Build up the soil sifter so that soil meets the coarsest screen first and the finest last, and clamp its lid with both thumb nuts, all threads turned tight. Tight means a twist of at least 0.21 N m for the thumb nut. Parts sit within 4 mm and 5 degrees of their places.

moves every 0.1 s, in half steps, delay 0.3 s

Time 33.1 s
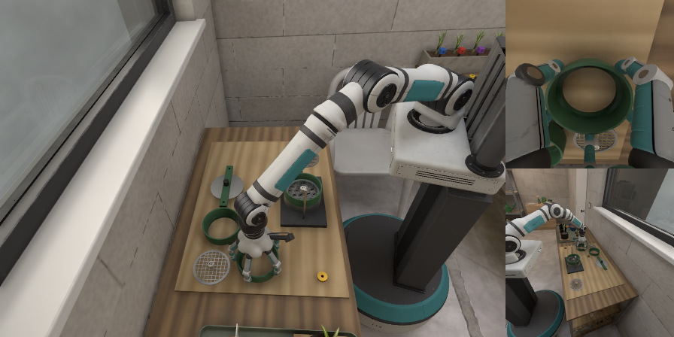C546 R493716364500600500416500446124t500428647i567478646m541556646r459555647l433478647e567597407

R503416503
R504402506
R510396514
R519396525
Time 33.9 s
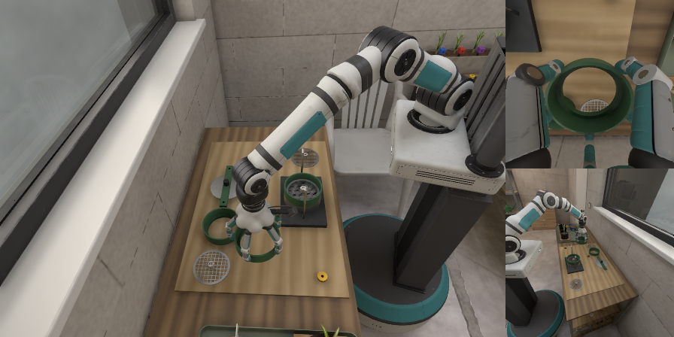C546 R496684368500600500416500447124t500428647i567478646m541556646r459555647l433478647e578575414

R559460581
R560468584
R560472584
R562474585
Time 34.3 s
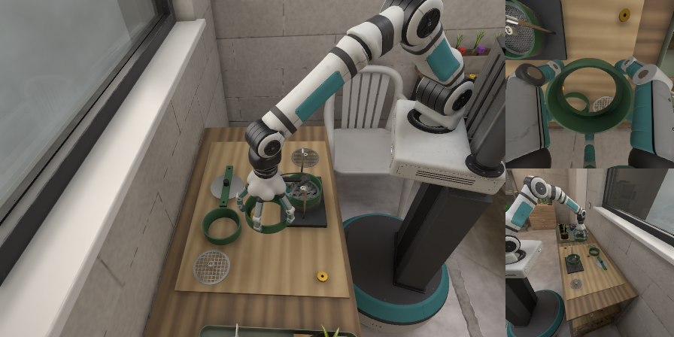C546 R506671383500600500416500446124t500428647i567478646m541556646r459555647l433478647e589559425

R562474585
R561478586
R562494585
R559516581
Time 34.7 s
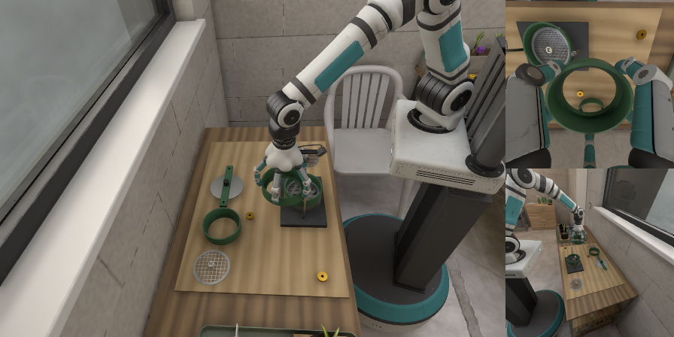C546 R519666401500600499416500446124t500428647i567478646m541556646r459555647l433478647e603549435

R550544570
R536572550
R522584529i471508499r517478498
R510578514
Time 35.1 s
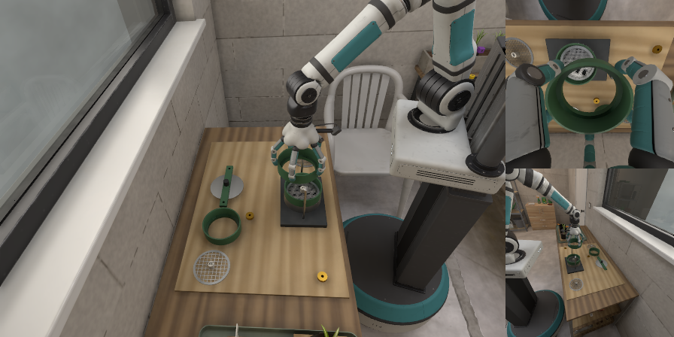C546 R531667419500600499416500446124t500428647i567478646m541556646r459555647l433478647e612545441

R506564506
R503550503
R504534501
R504522501
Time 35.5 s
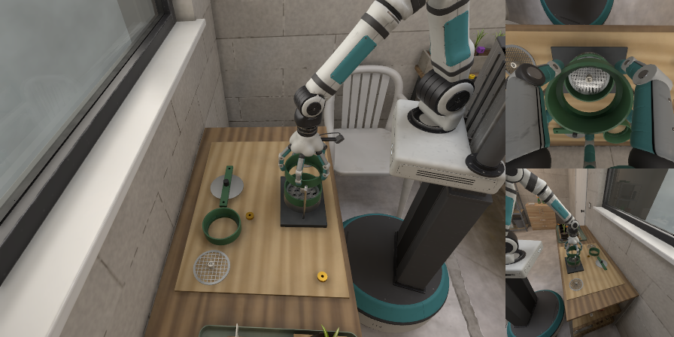C546 R535684425500600500416500446124t500428647i567478646m541556646r459555647l433478647e603549440

R502510501
R502502501
hold
hold
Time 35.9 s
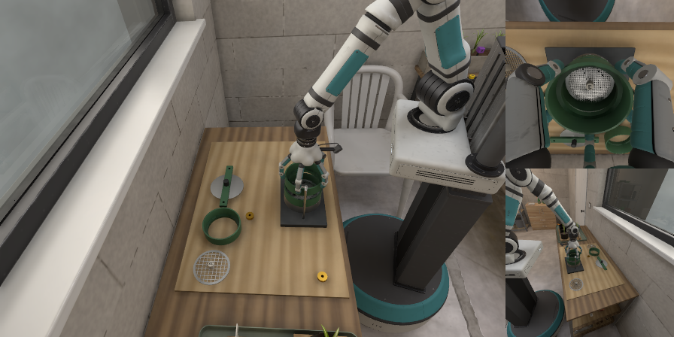C546 R535692425500600500416500446124t500428647i567478646m541556646r459555647l433478647e599551439

R500498500
R500502500
R500508500
R502514501
R502514501
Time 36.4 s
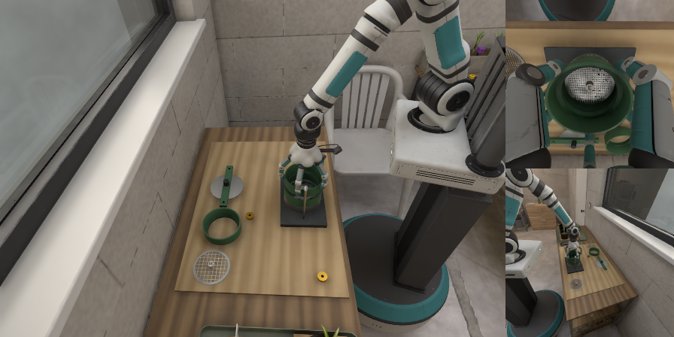C546 R535692425500600500416500446124t500428647i567478646m541556646r459555647l433478647e598551439

R504510501
R502508501
R502506501
hold
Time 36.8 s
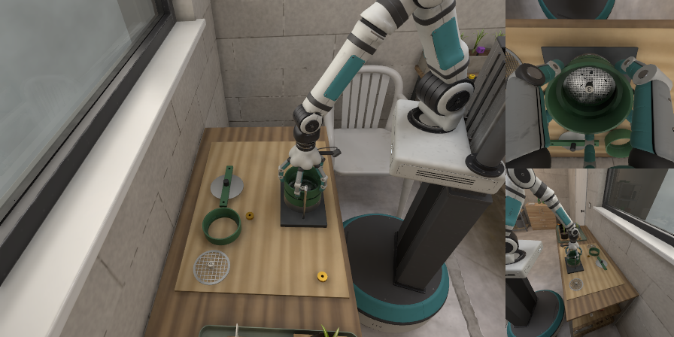C546 R535695425500600500416500446124t500428647i567478646m541556646r459555647l433478647e596552439

R504500501
hold
hold
Rt500509501i485504501m492489501r509489501l513505501
R504498501t500499500i500500501m500500501r500500501l500500501
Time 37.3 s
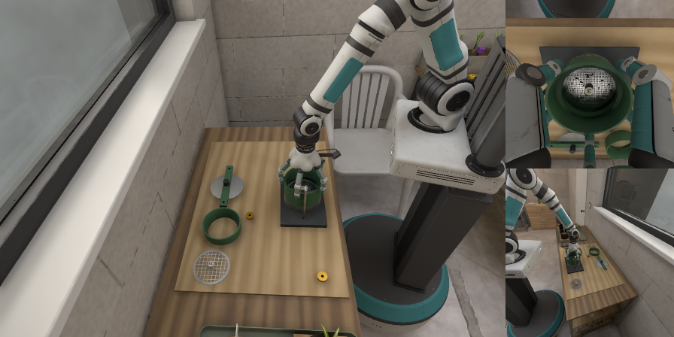C546 R535696425500600500415500447127t500426647i569477647m542557647r459557647l432478647e595553438

Ri501500500m500501500r500501500l499500500
hold
Rt500499500m500500499r500500499l499500500
R502498501i500499500r499500500
R502494501t500495500i504498500m503504500r497504500l496498500
R502490501t500494500i508497500m506508500r494508500l493498500
R501482503t500493500i509498500m506509500r494509500l491497500
R503476503r496506500l494498500
R504470501i502500500
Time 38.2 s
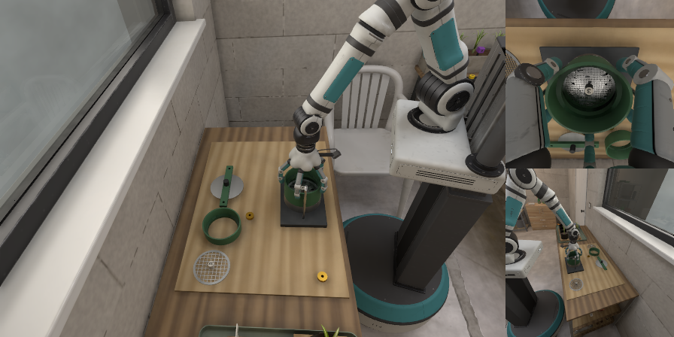C546 R535695425500600500416500446137t500422647i573476646m545561646r455561647l427476647e596552438

R502470501
R502480501
R502492501
hold
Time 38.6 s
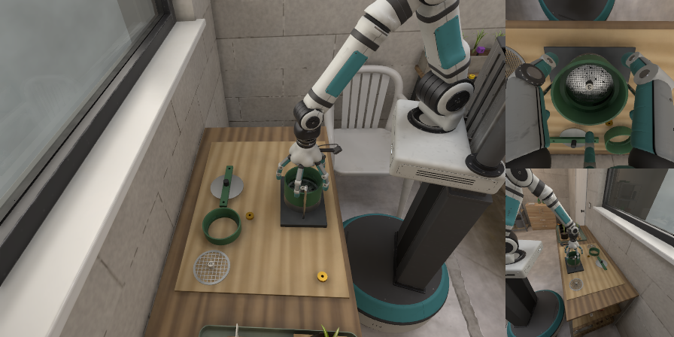C546 R535690425500600500416500446150t500417647i579474646m548567646r451567646l421474647e600550439

hold
R504476508t500502500i498501500m499498500r501498500l501500500
R506452519t500506500i494502500m496495500r503496500l505502500
R512446546t500509500i492503500m495492500r505493500l508503500
R516452571t500510500i490503500m494491500r506492500l510503500
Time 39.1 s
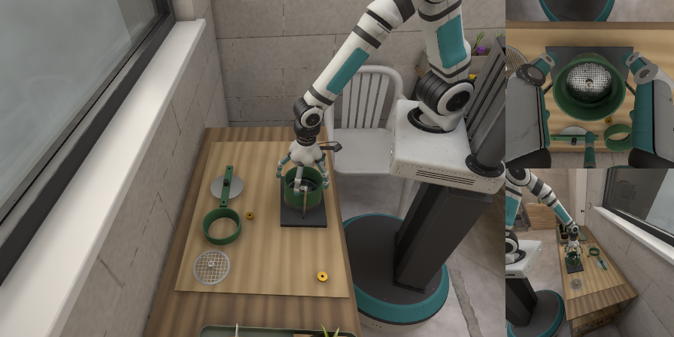C546 R535689425501600500416500446150t500417647i579474646m548567646r451567646l421474647e602549440

R517462586t500508500i490503500m494491500r507491500l510503500
R519470593t500506500i489503500m493491500r507491500l510503500
R520476598t500505500i489503500m493491500r507491500l510503500
R520480598t500506500i489504500m493491500r507491500l511504500
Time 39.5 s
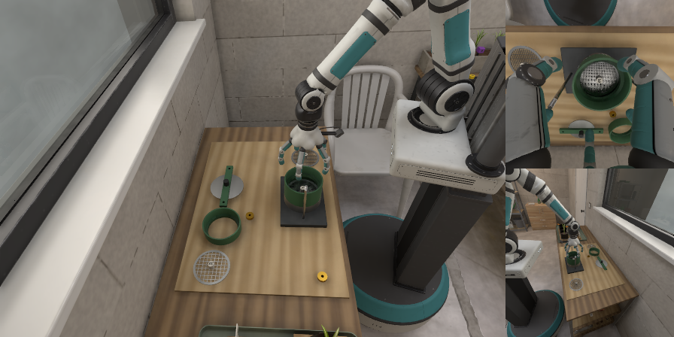C546 R537678436500600500416500446129t500428647i569478646m542558646r457559647l430477647e611545446

R522484598t500507500i489504500m493491500r507491500l511504500
R522488598t500508500i489504500m493491500r507491500l511504500
R520504596t500508500i489503500m493490500r507491500l511503500
R517522592t500508500i489503500m493490500r507490500l511503500
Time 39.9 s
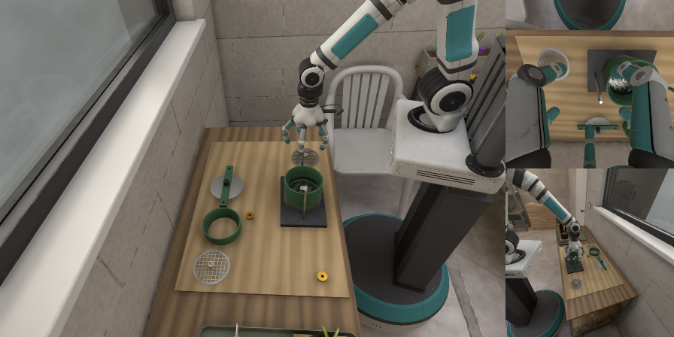C546 R540673457500600499416500446106t500435647i556482646m534547646r465548647l443482647e617543451

R513548579t500509500i489504500m493491500r507490500l511503500
R514570560t500510500i489504500m493491500r507490500l511504500
R509588535t500511500i489504500m494491500r507491500l511504500
R504594518t500511500i489504500m494491500r507491500l512504500
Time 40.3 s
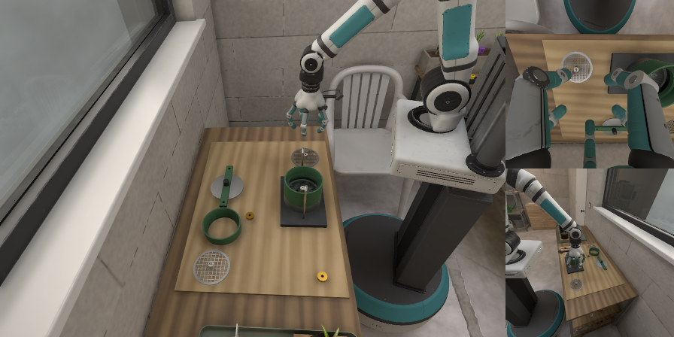C546 R544676477500600499416500446080t500445647i543486646m526536646r474537647l456485647e614545456

R504592508t500511500i489504500m494491500r507490500l512504500
R504584501t500511500i495501500m497496500r503495500l506502500
R503572499t500511500i495501500m497496500r503495500l505502500
R503558499t500511500l503501500
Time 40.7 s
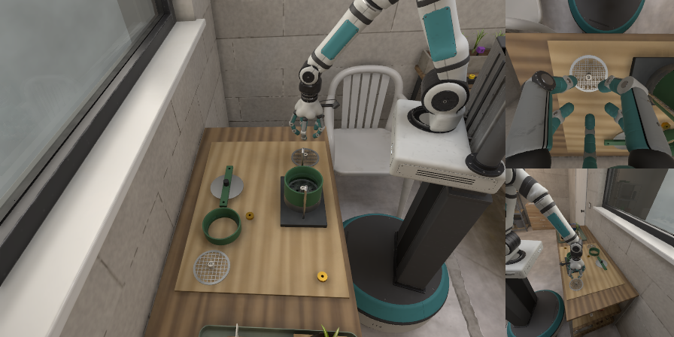C546 R545695485501600499416500446054t500459647i530491647m518525646r482526647l469490647e599552464

R502542501t500502499i495502498m497496499r503496498l506502498
R502528501t500506497i488504495m493490495r507490495l512504495
R502512501t500503500i500500501m500499500r500501500l501500500
R502502501t500505498i496501498m498497498r503496498l504501498
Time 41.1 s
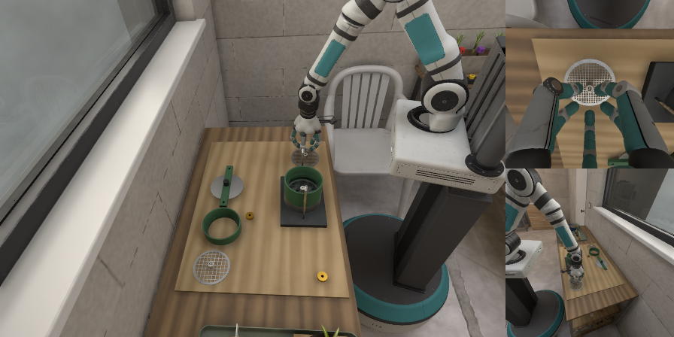C546 R545710484501600500416500446036t500472647i524492647m515521647r485520647l476492647e589558467

Rt500509497i490503495m494492495r506492495l510503495
Rt500500501i504499502m502504502r497503502l496499502
R502500501i507498503
R502508501i509497504
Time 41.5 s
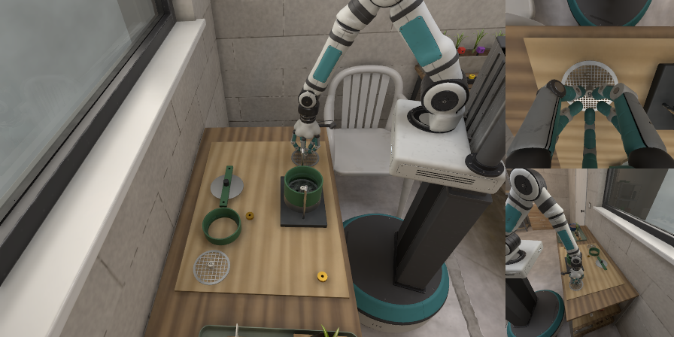C546 R545713484500600500416500446025t500477645i518494644m512516644r489515644l482494644e588560468

R502518501
R501526503l498499500
R501528503r500501500
R504522501
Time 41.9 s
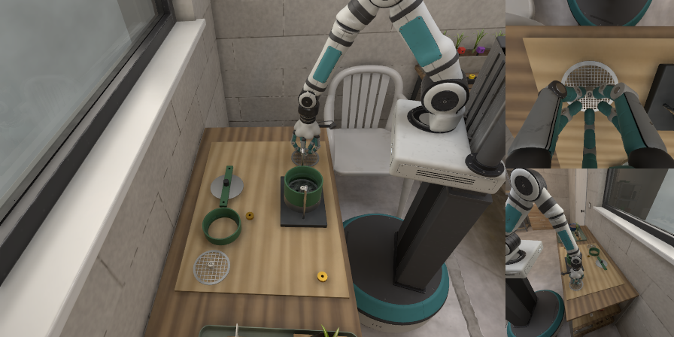C546 R545715484500600500416500446031t500476646i522493646m514519646r486519647l478493647e586561468

R503514499
hold
R502500501
hold
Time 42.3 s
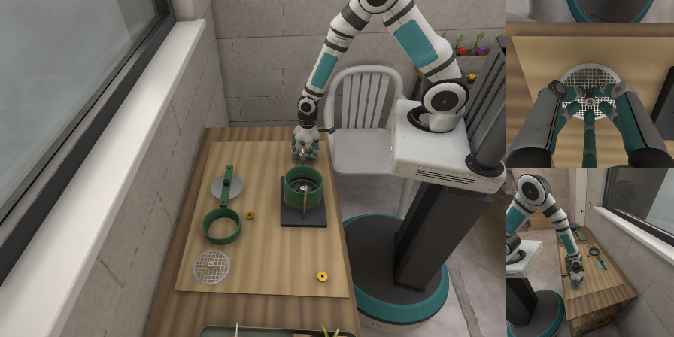C546 R545720485500600500416500446033t500476647i523492647m514520647r486520647l477492647e583564470

hold
Rt500502500i498501500m499498500r501498500l502501500
Rt500505500i495502500m497496500r503496500l505502500
Rm497496500r503496500
Rt500505500i495502500m497495500r503496500l505502500
Rt500505500i495502500m497495500r503496500l505501500
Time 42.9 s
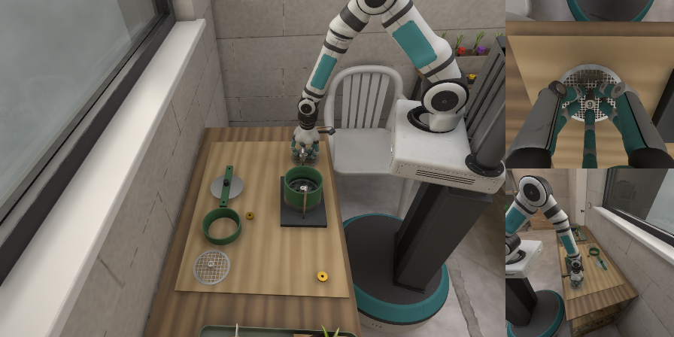C546 R545721485500600500416500446029t500478647i521493647m513519647r487518647l478493647e582564470

Rt500505500i495502500m497495500r503496500l505501500
Rt500505500i494502500m497495500r503495500l505502500
Rt500500499i494502500m499499500r503495500l505502500
Rt500503498i495501497m497495497r503496497l505502497
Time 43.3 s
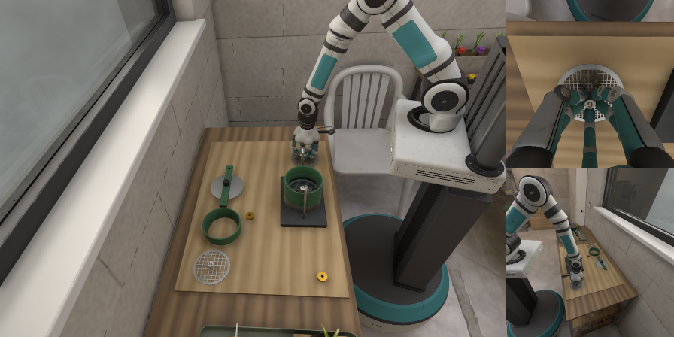C546 R545721485500600500416500446017t500484647i516495647m510513647r490514647l484495647e582564470

Rt500510495i486504491m491488492r508489492l513504492
Rt500515492i479506485m487482486r512483486l520506486
Rt500511494i483505489m490486490r510487490l516505490
R502496501
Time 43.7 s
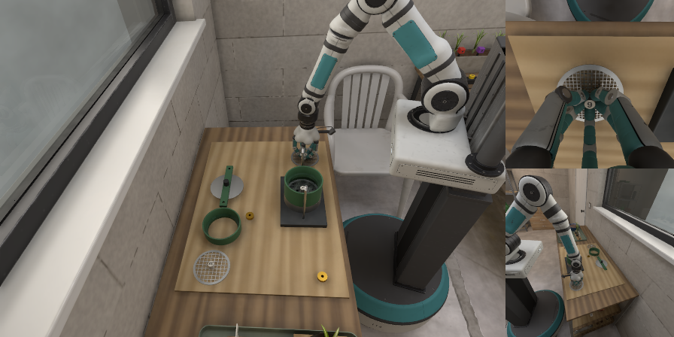C546 R545721484500600500416500446014t500485646i514496647m509512647r491512647l486495647e582564470

R502484501i484505490
R502468501
R502448501
R504432501t500511494i483506489m490485490r510486490l516505490
R502416501t500513493i481506487m488484488r512484488l518506488
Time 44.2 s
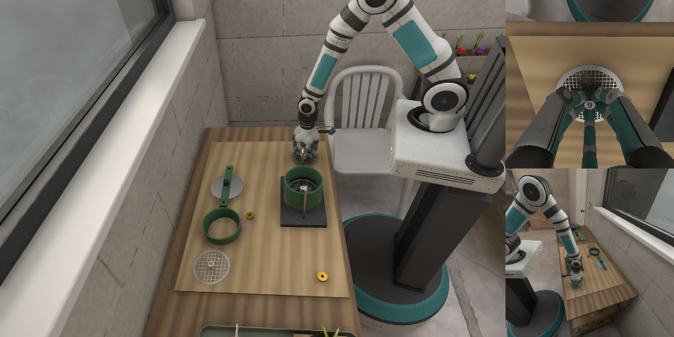C546 R545719485500600500416500446013t500486646i513496647m508512647r491512647l486496647e585562469

R501404498t500514491i479507485m487482486r513483486l520506486
R501400492t500515491i478507485m487481485r513482485l521506485
R499402483
R495408466
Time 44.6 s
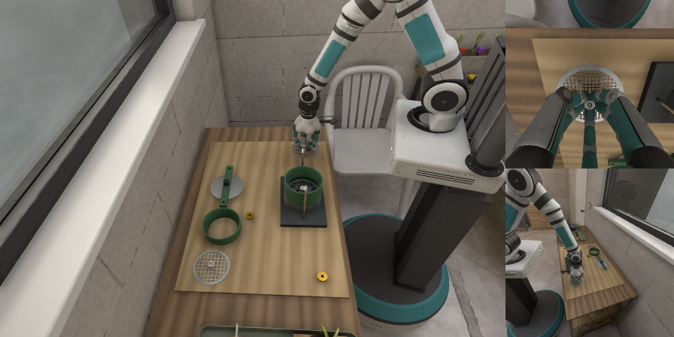C546 R545703484500600500416500447012t500486646i513496647m508512647r491512647l487496646e598552464

R491416451500502500500
R488430435
R488444422
R485458413
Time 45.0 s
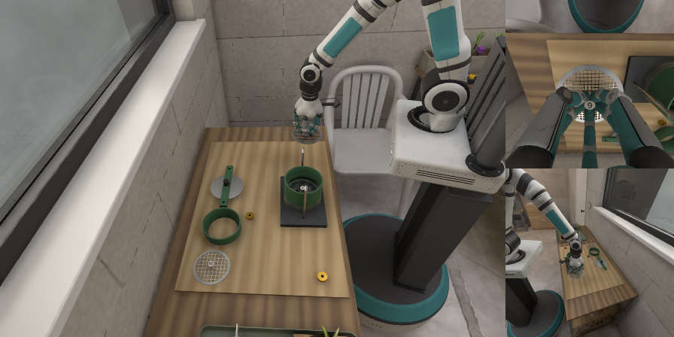C546 R544682479500600500415500447012t500486646i513496647m508511647r492511646l487495646e612545456

R485470408
R484478406
R484482406
R484490404
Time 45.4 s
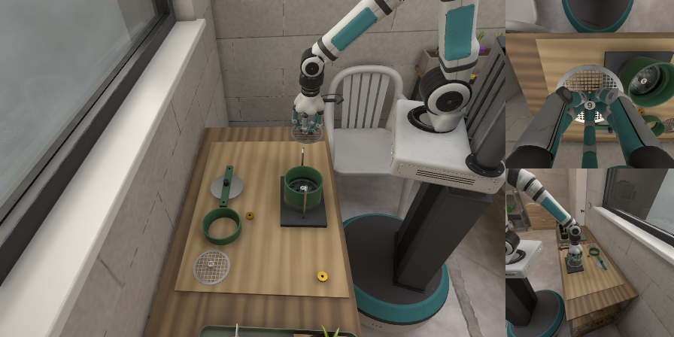C546 R541671461500600501415500447012t500486646i513496647m508511647r492511646l487495646e619543450

R484500406
R485522413
R487544426
R493560453
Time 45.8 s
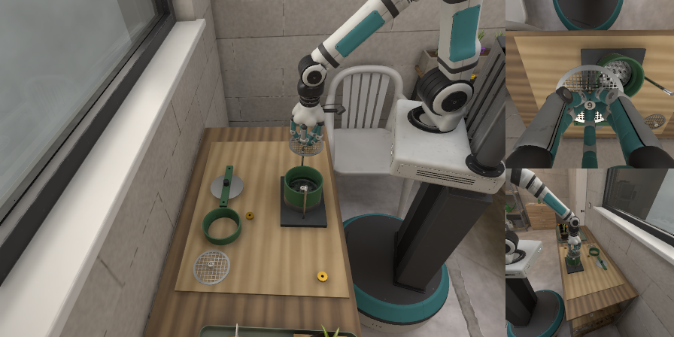C546 R537668440500600501415501447012t500486646i513496647m508511647r492511646l487496646e617543446

R497562478
R500554494
R502542501
R504528501
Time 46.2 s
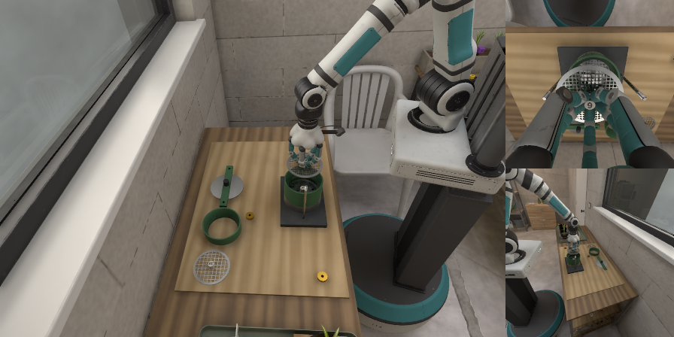C546 R535679426500600501415501447012t500486646i513496647m508511647r492511646l487496646e607547441

R504518501t500512493i481506487m488484487r512485488l518505489
Rt500510495i484505490m490486490r510488491l515504492
Rl515504491
hold
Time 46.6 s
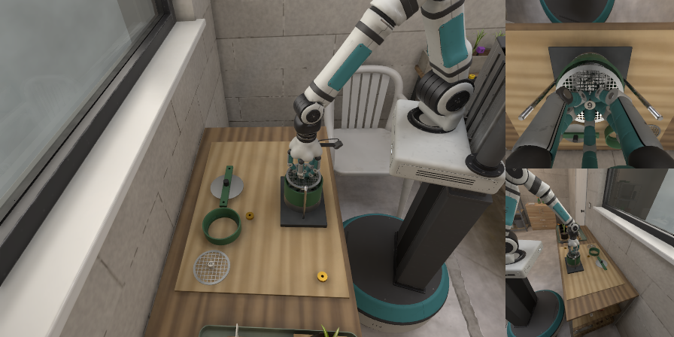C546 R535687425500600500415500447012t500486646i513496647m508511647r492511646l487495646e602549440

hold
R504502501
R504506499
R504510499
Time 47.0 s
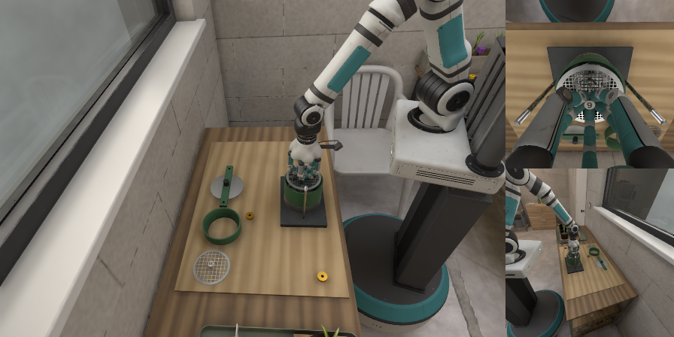C546 R535688425500600500415500447013t500486646i513496647m508511647r492512646l486495646e602549440

R502516501
R502522501t500512493i482506488m489485489r511486489l517505489
R502526501t500514492i479507486m488483487r512484487l519506487
R504524501t500515491i478507484m487481485r513483486l521507486
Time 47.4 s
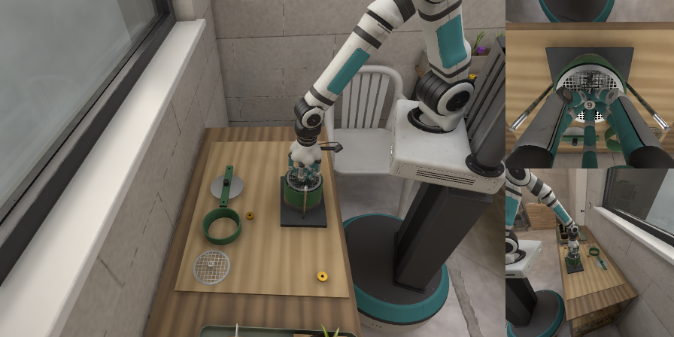C546 R535691425500600500415500447013t500486646i513496647m508511647r492512646l486495646e600550439

R503520503
R503516503l521506486
R502512501
hold
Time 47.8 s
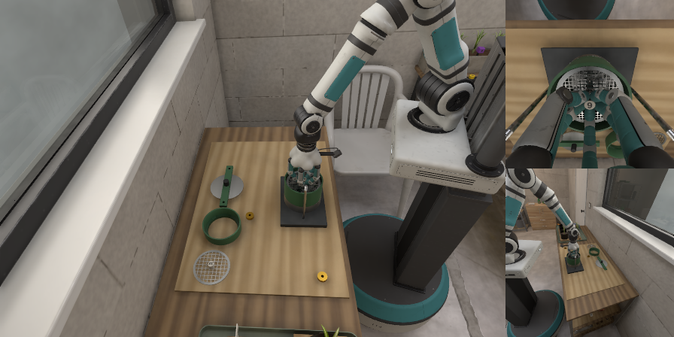C546 R535696425500600500415500447012t500486646i513496646m508511647r492511646l487496646e596553438

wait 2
Rt500511494i483505489m490486489r510487490l516505490
Rt500504498i494502497m496495497r504495497l506502497
Rt500499500i501500500m500501500r500501500l499500500
hold
Rt500499500m500500499r500500499
R502498501i500500499m500500499r500500499l500500499
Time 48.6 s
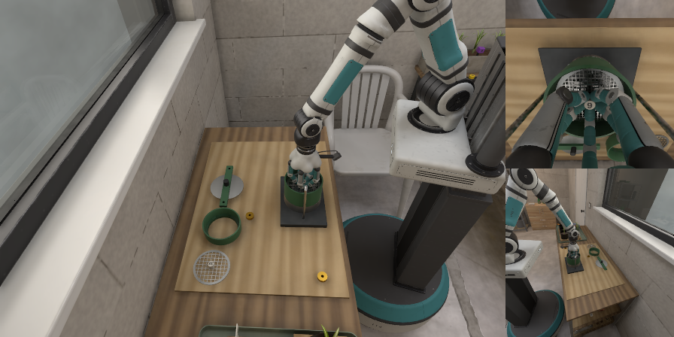C546 R535698425500600500415500447015t500485646i515496647m509513647r491513647l485495647e594553438

R502494501t500497499i502499499m502502499r498502499l498499499
R502488501t500493500i507497500m505506500r496505500l493498500
R504476501t500490500i511496500m506509500r494508500l490497500
R504462501t500489500i511496500m507509500r493509500l489496500
R498444499500498500500t500489500i511496500m506509500r493509500l489496500
R489430496500496500500t500489501i511497501m507509501r493510501l489496501
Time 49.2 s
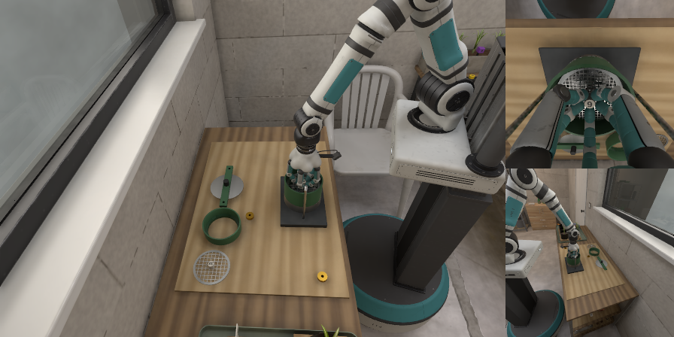C546 R535696425500600500415500447025t500479646i519494646m512516646r488516646l481494646e596552439

R464432488t500489501i511497501m507509501r493510501l489497501
R438444479500498500500t500489500i511497500m507510500r493510500l489497500
R419474470500496500500t500489500i511496500m507510500r493509500l489497500
R410504467500496500500t500489500i511496500m507510500r493509500l488496500
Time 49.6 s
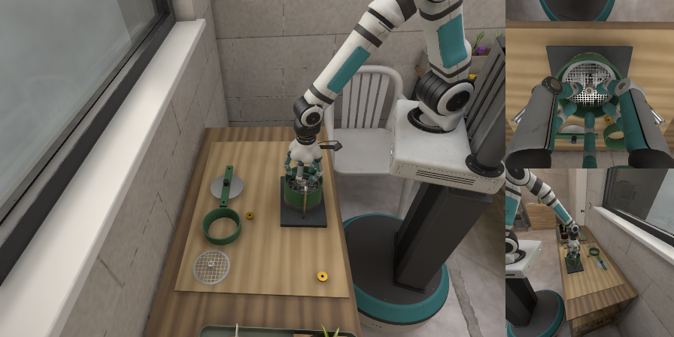C546 R533684424500600500416500446052t500465647i532490647m520527647r480527646l468489646e603549440

R409524469500496500500t500489500i511496500m507510500r493510500l488496500
R411532470t500489500i511496500m507509500r493510500l488496500
R414534468499498502500t500489500i512496500m507509500r493510500l489496500
R414534467499496502500t500489500i512496500m507509500r493510500l489496500
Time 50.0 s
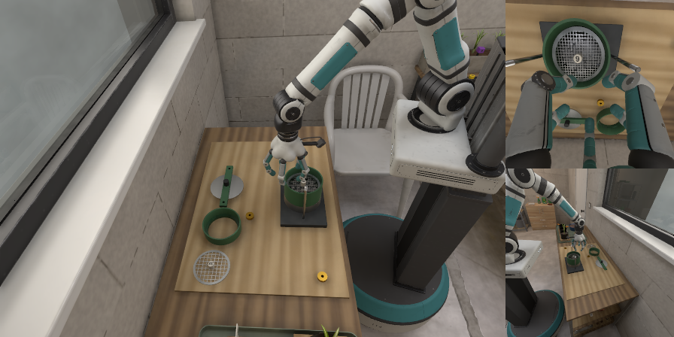C546 R515680417500600500417501444080t500451647i545485647m528539647r472538647l455485647e590556436

R414534468t500489500i511496500m507510500r493509500l489496500
R412536468499496502500t500489500i511497500m507510500r493509500l489497500
R412536468t500489500i511497500m507510500r493509500l489497500
R414534468499496502500t500488500i511497500m507509500r493510500l489497500
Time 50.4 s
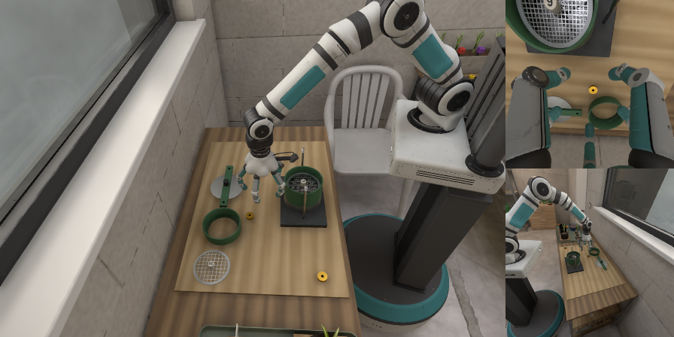C546 R495688410501600501419501442108t500437647i559481647m537550647r463550647l441481647e575570431

R419534470t500490499i510497499m506508499r494509499l490497499
R425534472499498504500
R439532479499498504500r498503500
R456530485499498502500t500499500l498499500
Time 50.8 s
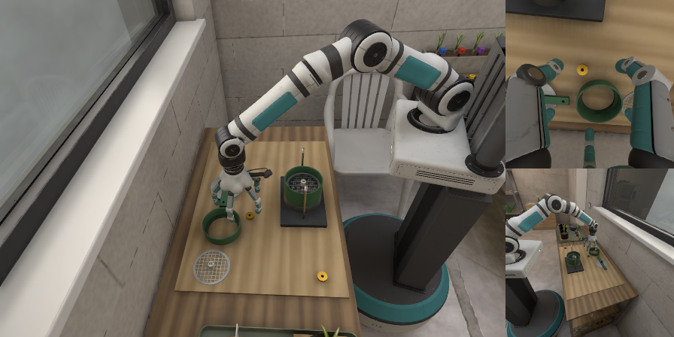C546 R475697402501600501420501439138t500423647i572477647m545562647r455562647l428477647e562591426

R477526492
R494522498m500501500
R502510501
hold
